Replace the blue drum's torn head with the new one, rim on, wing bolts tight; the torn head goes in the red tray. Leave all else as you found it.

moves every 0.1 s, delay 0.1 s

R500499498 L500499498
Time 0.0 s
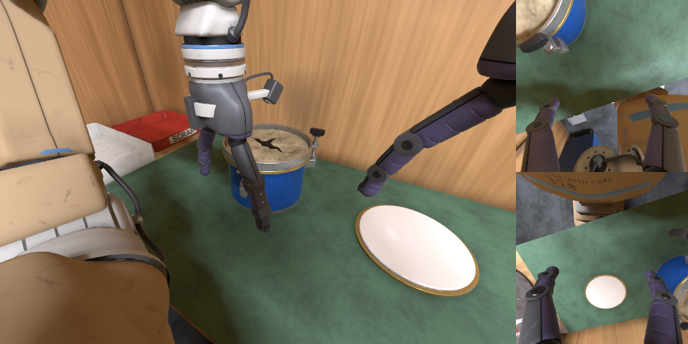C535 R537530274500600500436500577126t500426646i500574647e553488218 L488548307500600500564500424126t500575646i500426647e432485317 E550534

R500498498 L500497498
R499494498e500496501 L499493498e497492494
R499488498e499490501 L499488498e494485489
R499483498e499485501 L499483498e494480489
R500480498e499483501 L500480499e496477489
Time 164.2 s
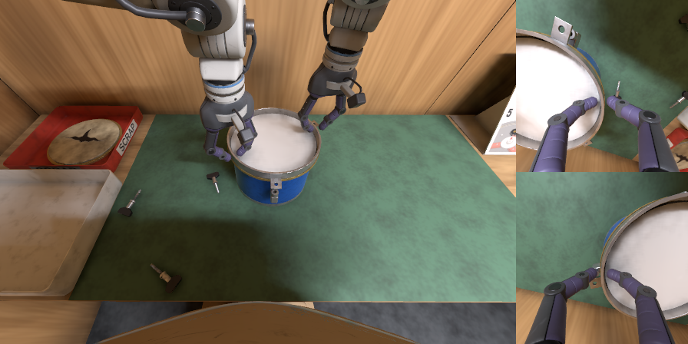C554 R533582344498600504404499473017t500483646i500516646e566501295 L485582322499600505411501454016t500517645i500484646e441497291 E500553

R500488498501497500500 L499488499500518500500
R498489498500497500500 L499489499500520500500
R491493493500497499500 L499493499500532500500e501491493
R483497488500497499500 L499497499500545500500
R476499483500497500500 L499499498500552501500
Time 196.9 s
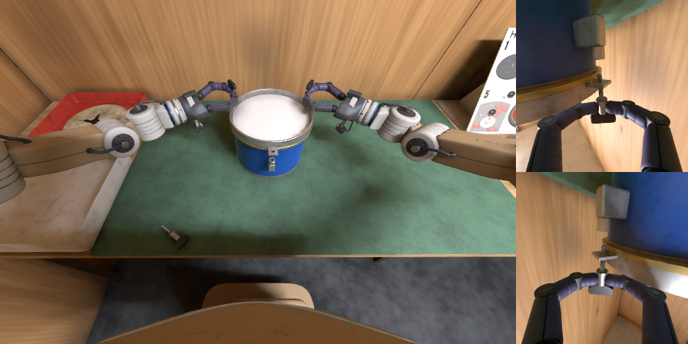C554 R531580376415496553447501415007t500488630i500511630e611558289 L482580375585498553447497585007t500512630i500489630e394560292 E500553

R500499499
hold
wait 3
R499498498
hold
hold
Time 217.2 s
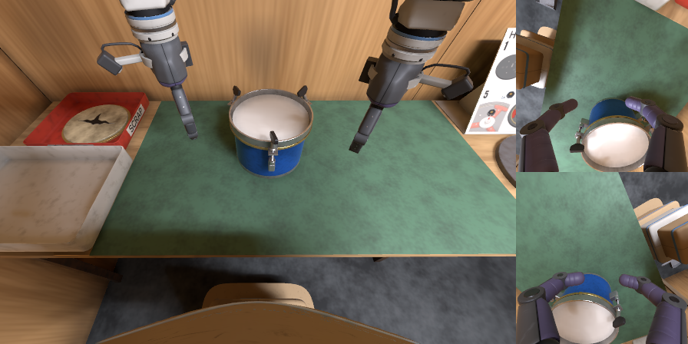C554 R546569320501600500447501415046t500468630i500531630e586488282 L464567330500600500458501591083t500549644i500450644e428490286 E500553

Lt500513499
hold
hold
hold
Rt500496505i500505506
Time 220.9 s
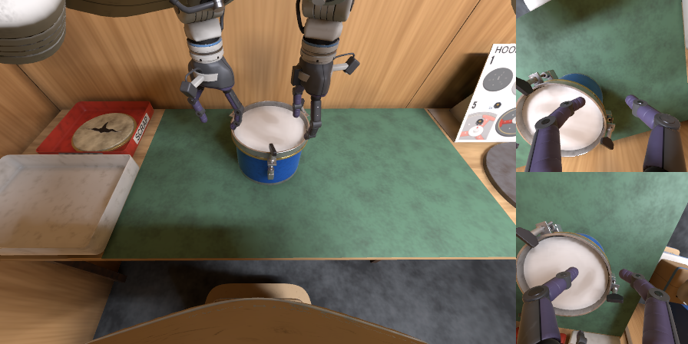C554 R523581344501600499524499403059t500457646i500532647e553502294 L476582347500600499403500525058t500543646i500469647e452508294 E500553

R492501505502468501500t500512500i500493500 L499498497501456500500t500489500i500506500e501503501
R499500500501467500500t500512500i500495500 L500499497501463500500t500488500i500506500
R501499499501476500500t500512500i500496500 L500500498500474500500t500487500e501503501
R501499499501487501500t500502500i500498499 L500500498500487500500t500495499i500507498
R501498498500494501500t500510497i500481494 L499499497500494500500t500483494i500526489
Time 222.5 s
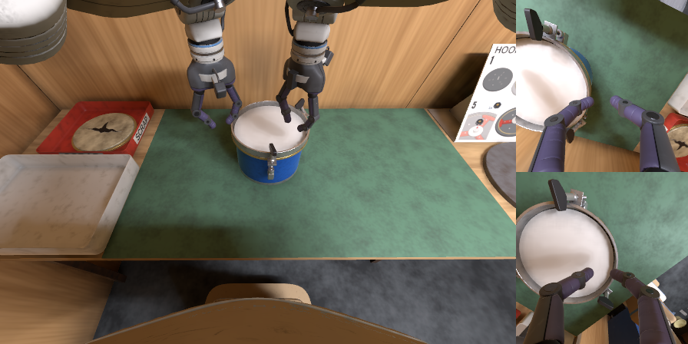C554 R520582347500600500568500427024t500479646i500520646e548503293 L476582347500600500408500460024t500521646i500480647e452509294 E500553

hold
hold
B503499500
B504498500
hold
B501500500
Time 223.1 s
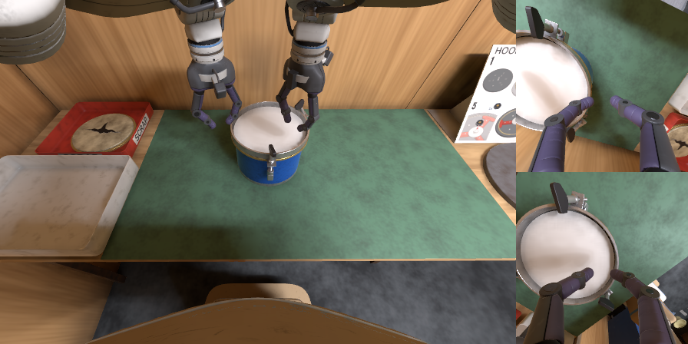C554 R520582347500600500568500427024t500479646i500520646e548503293 L476582347500600500408500460024t500521646i500480647e452509294 E500553

B502500500
B502499500
B503499500
B504499500
B505498501
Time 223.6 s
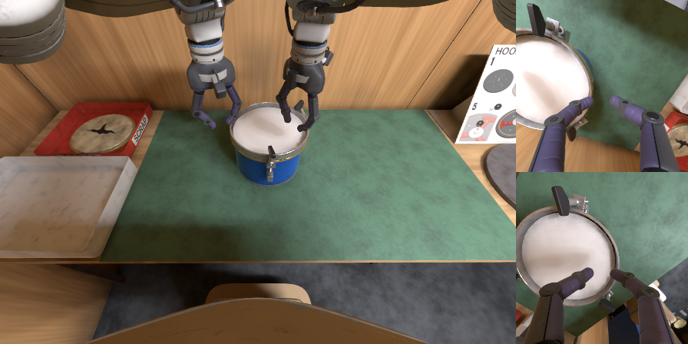C554 R520582347500600500568500427024t500479646i500520646e548503293 L476582347500600500408500460024t500521646i500480647e452509294 E500553

B506498501
B507498500
B507498500
B507498500
B508497500
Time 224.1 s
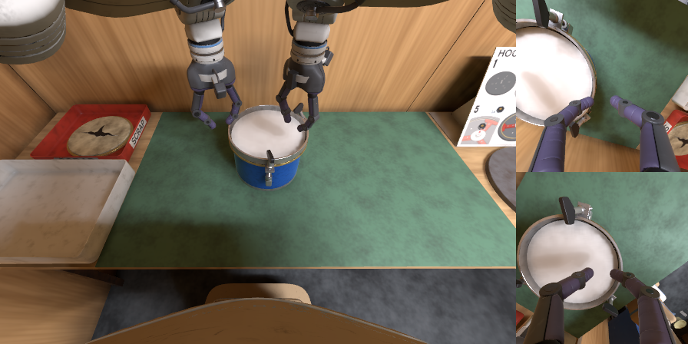C554 R520582347500600500568500427024t500479646i500520646e548503292 L476582347500600500408500460024t500521646i500480647e451509294 E500553

B509497501
B510497501
B510497500
B510497500
B510497501
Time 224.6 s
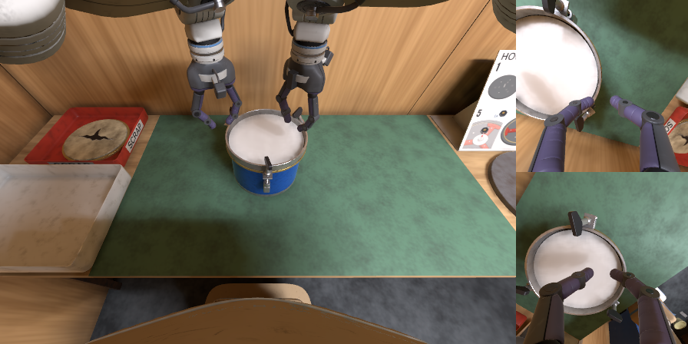C554 R520582347500600500568500427024t500479646i500520646e548503292 L476582347500600500408500460024t500521646i500480647e451509294 E500553

B510497501
B510497501
B510497500
B511496500
B510496501
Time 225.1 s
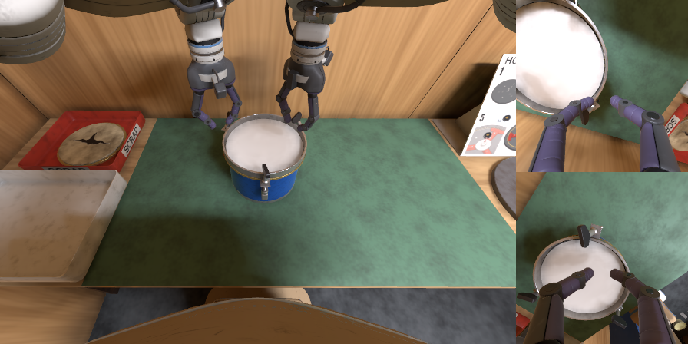C554 R520582347500600500568500427024t500479646i500520646e548503292 L476582347500600500408500460024t500521646i500480647e451508294 E500553

B510497501
L499499497 B510497500
B509497500
B508498501
B508498501
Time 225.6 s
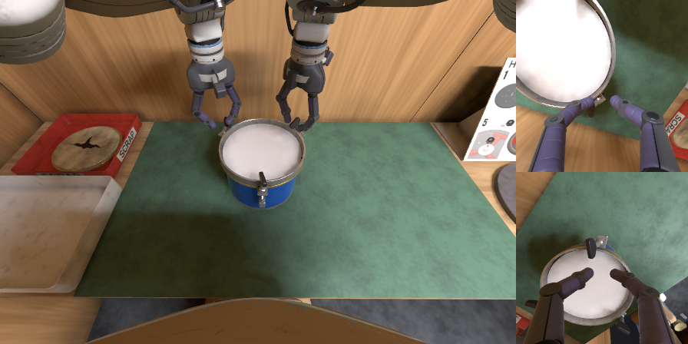C554 R520582347500600500568500427024t500479646i500520646e548503292 L475582347500600500408500460024t500521646i500480647e451509294 E500553

B508498500
B507498500
B506498500
B505498500
B505498500
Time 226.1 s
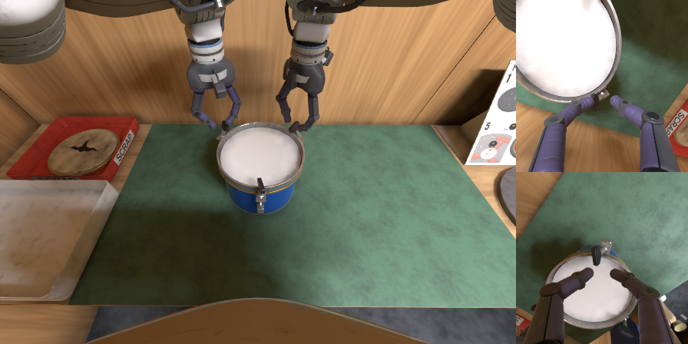C554 R520582347500600500568500427024t500479646i500520646e548503293 L476582347500600500408500460024t500521646i500480647e451509294 E500553

B504499500
B503499500
hold
hold
hold
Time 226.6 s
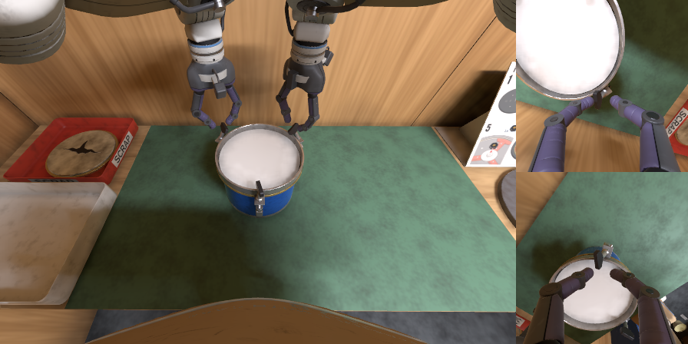C554 R520582347500600500568500427024t500479646i500520646e548503293 L476582347500600500408500460024t500521646i500480647e452508294 E500553

hold
hold
hold
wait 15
R502500502 L500501501502500498500
R503502505 L501503505503500497500
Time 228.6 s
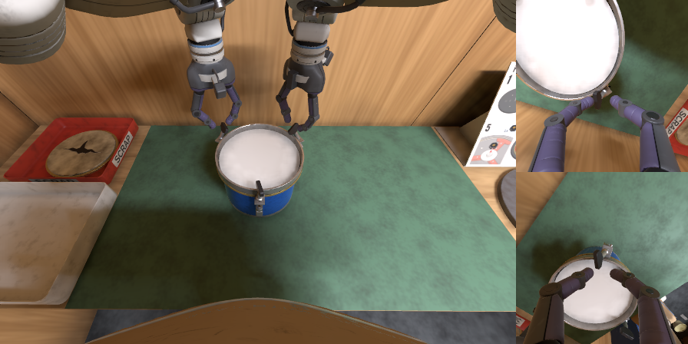C554 R520582347500600500568500427024t500479646i500520646e548503293 L475582347500600500408500460024t500521646i500480647e452509295 E500553

R503507506 L501507506503499498500
R502511505500501500500 L502510504
R502514502 L501513501501500499500
R501513499 L500513499
R500509498 L499508498
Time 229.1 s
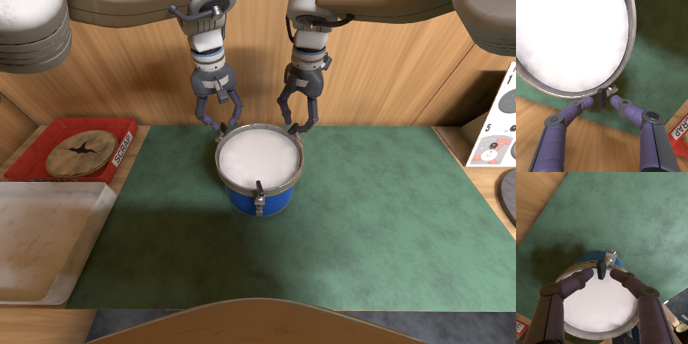C554 R522587350500600500567500426024t500479646i500520646e547508295 L476587350503600503409504460024t500521646i500480647e449511297 E500553

R500503498 L499503497
hold
hold
L500499498
hold
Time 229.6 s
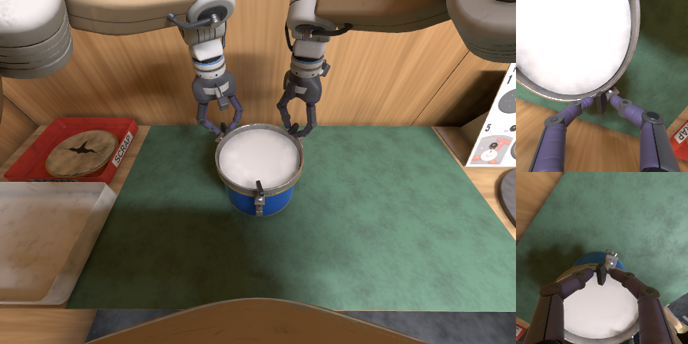C554 R522590350500600500567500426024t500479646i500520646e547509296 L476589350504600504409505460024t500521646i500480647e448512297 E500553

hold
Rt500504500i500495500 Lt500496500i500505500
hold
R501499498t500504500i500495500 L498499498t500496500i500505500
Rt500504500i500495500 Lt500496500i500505500
Rt500504500i500495500 Lt500496500i500505500
